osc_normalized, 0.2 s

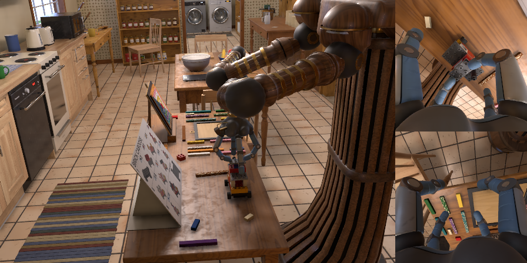R 372 -615 879, 0 1 -100, 78 62 0, 109, tips 0 -64 179, 63 0 179, 0 65 179, -65 0 179. L 427 173 903, -3 17 -99, 100 8 -2, 49, tips 0 34 163, 116 0 177, 0 -34 164, -115 0 177. Base. Camera 510 1501 1598, 5 -92 -39, -100 -3 -4

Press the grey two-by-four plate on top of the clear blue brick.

[0.000, 0.000, 0.000, 0.000, 0.000, 0.000, -0.11, 0.000, 0.000, 0.000, 0.000, 0.000, 0.000, 0.000, 0.000, 0.000, 0.000, 0.000, 0.000, 0.002, -0.001, 0.037, 0.000, 0.000, 0.000, 0.65, 0.000, 0.007, 0.005, 0.000, 0.000, 0.000, 0.000, -0.009, 0.004, 0.000, 0.000, 0.000, 0.000, 0.000, 0.000]
